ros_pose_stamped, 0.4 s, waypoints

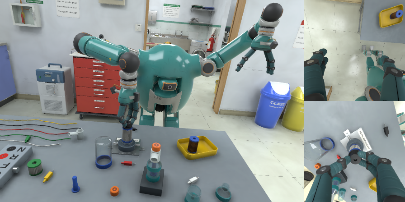R 552 -194 127, 0 0 -100, -87 49 0, 15, tips 0 -16 144, 12 15 145, -12 17 145. L 375 357 337, 0 0 -100, 0 -100 0, 126, tips 0 75 145, 12 -74 147, -12 -74 147. Base. Camera 1200 -143 500, -92 5 -39, 2 100 8
right_pose: {position: {x: 0.5520, y: -0.1936, z: 0.1270}, orientation: {x: -0.504, y: 0.864, z: -0.001, w: 0.000}}
right_gripper: {position: 0.0147}
right_thumb: {thumb_x: 0.0000, thumb_y: -0.0158, thumb_z: 0.1439}
right_index: {index_x: 0.0115, index_y: 0.0153, index_z: 0.1455}
right_middle: {middle_x: -0.0115, middle_y: 0.0168, middle_z: 0.1454}
left_pose: {position: {x: 0.3754, y: 0.3570, z: 0.3368}, orientation: {x: 1.000, y: 0.001, z: 0.000, w: 0.000}}
left_gripper: {position: 0.1261}
left_thumb: {thumb_x: 0.0000, thumb_y: 0.0751, thumb_z: 0.1454}
left_index: {index_x: 0.0115, index_y: -0.0741, index_z: 0.1465}
left_middle: {middle_x: -0.0115, middle_y: -0.0741, middle_z: 0.1465}
base: {forward: 0.0000, left: 0.0000, turn_left: 0.000}

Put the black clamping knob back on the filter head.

right_pose: {position: {x: 0.5501, y: -0.1954, z: 0.1250}, orientation: {x: -0.055, y: 0.998, z: -0.002, w: 0.002}}
right_gripper: {position: 0.0000}
right_thumb: {thumb_x: 0.0000, thumb_y: 0.0200, thumb_z: 0.1206}
right_index: {index_x: 0.0115, index_y: -0.0159, index_z: 0.1282}
right_middle: {middle_x: -0.0115, middle_y: -0.0152, middle_z: 0.1283}
left_pose: {position: {x: 0.3758, y: 0.3567, z: 0.3370}, orientation: {x: 1.000, y: 0.001, z: 0.000, w: 0.000}}
base: {forward: 0.0001, left: 0.0000, turn_left: 0.000}
